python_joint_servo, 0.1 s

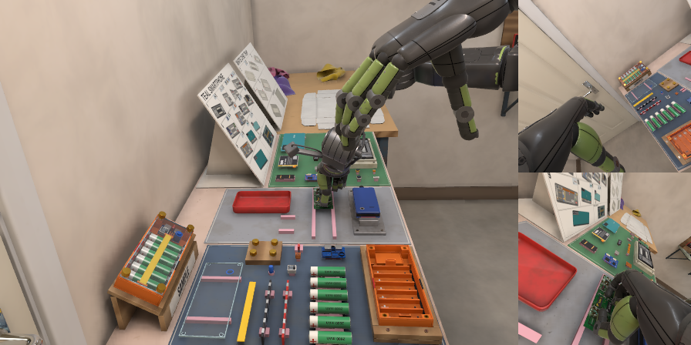R joints 89 32 -111 94 -114 101 -24, 503 -244 847, 11 -2 -99, 1 -100 2, 12, tips 17 27 106, 18 65 107, 6 44 72, -10 40 64, -21 39 58. L joints 127 63 -82 110 93 -97 48, 419 275 1214, 0 0 -100, -100 0 0, 96, tips 15 12 123, 21 -106 124, 4 -106 125, -13 -107 122, -28 -104 102. Torso joints 395. Base. Camera 507 700 1368, 14 -90 -42, -99 -12 -7
right.servo_j([1.559, 0.555, -1.929, 1.639, -1.996, 1.765, -0.420])
right.gripper.move(0.012)
right.move_thumb(0.017, 0.027, 0.106)
right.move_index(0.018, 0.065, 0.107)
right.move_middle(0.006, 0.044, 0.072)
right.move_ring(-0.010, 0.040, 0.064)
right.move_little(-0.021, 0.039, 0.058)
left.servo_j([2.212, 1.093, -1.427, 1.928, 1.618, -1.702, 0.840])
left.gripper.move(0.096)
left.move_thumb(0.015, 0.012, 0.123)
left.move_index(0.021, -0.106, 0.124)
left.move_middle(0.004, -0.106, 0.125)
left.move_ring(-0.013, -0.107, 0.122)
left.move_little(-0.028, -0.104, 0.102)
torso.move(0.395)
base.move(0.000, 0.000, 0.000)

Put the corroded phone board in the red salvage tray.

right.gripper.move(0.009)
right.move_thumb(0.017, 0.029, 0.105)
right.move_index(0.018, 0.063, 0.106)
right.move_middle(0.006, 0.044, 0.069)
right.move_ring(-0.010, 0.040, 0.062)
right.move_little(-0.021, 0.039, 0.056)
